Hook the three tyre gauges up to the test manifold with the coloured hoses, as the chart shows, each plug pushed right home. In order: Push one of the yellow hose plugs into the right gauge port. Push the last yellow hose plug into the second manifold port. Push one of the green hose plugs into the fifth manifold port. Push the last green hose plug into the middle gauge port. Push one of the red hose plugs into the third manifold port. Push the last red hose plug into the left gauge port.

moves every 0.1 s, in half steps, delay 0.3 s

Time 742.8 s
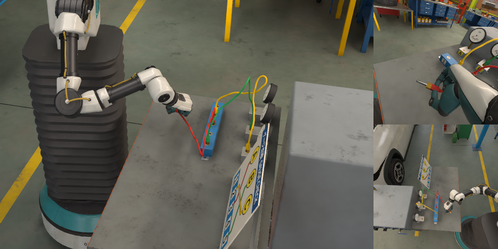C537 R499793659485593533591500543002t518533607i519556609m506545562r490542556l478541551e406759622

R501496503
R503488503497498490500
R507478505495496481500
R516470509490496472500
R529464514487494467500
R542464519484494464500
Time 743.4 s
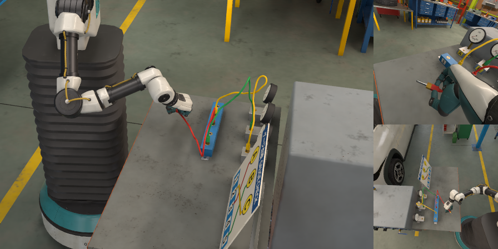C537 R500792659488594532590497543002t518533607i519556609m506545562r490542556l478541551e405758620

R553464523483492461500
R565466526481492462500
R571466528480492464500
R575466528477494465500
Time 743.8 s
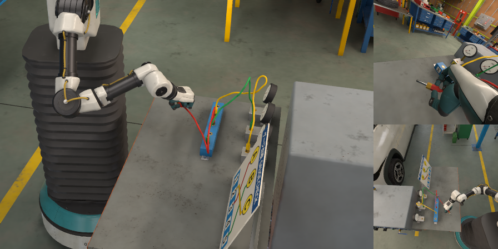C537 R506786661508597523586481548002t518533607i519556609m506545562r490542556l478541551e406763626

R575466528475494466500r499501500
R578464527472494467500
R578464525471494471500t499506496
R579464523470494473500
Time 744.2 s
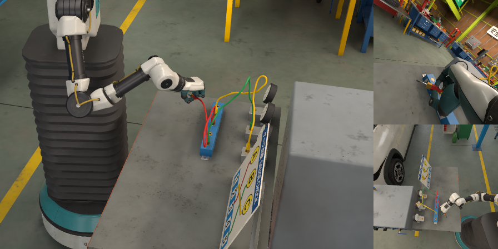C537 R521780665531595511577468555002t518533607i519556609m506545562r490542556l478541551e417773645

R579468519468494472500
R578470516465496473500t500508495i503487492
R575474511465496475500t500510494i503485491
R576478509464496477500t500512492i504484489
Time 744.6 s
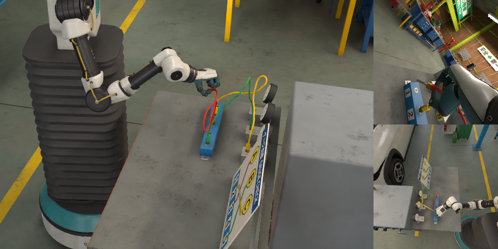C537 R537773669548588496568466565002t518533607i519556609m506545562r489543556l478542551e431775663

R574486504463498479500t500514492i504482488
R573494501463500481500t500515490i504481486
R572502499462500483500t501516490i505480486
R568512497461500484500
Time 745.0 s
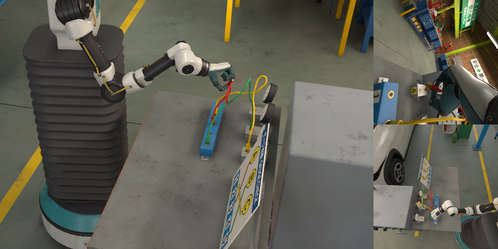C537 R553769670562576478561472574002t518533607i519555609m506545562r489543556l478542551e442772675

R564522496461500484500
R559536493461502484500
R554544494462504487500
R538540496470504490500
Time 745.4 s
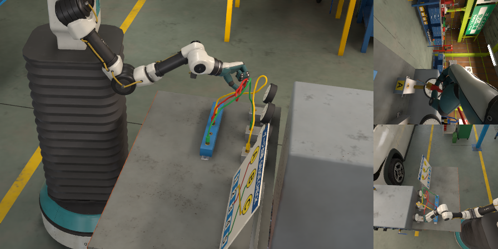C537 R568770669569561461558485580002t518533607i519555609m506545562r489543556l478542551e449768681

R524530499479502494500
R509516499489500496500
Rt500512492i504484489r500501499
Rt499507495i503488492m500501499l500501499
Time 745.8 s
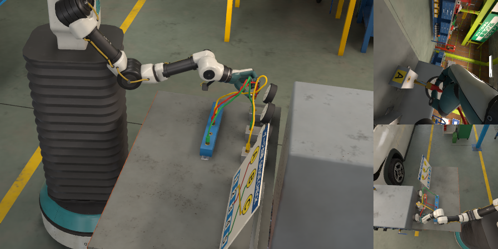C537 R578777667573545448559498581002t518533606i519555609m506545562r489543556l478542551e453766685

Rt499505496i503489493
hold
Rm500500501
hold
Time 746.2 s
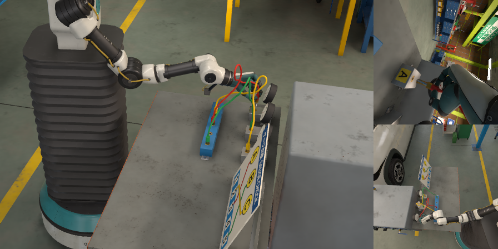C537 R578779667573542447559500581002t518533607i518556609m506545562r490543556l478542551e453766685

R497494501
hold
hold
hold
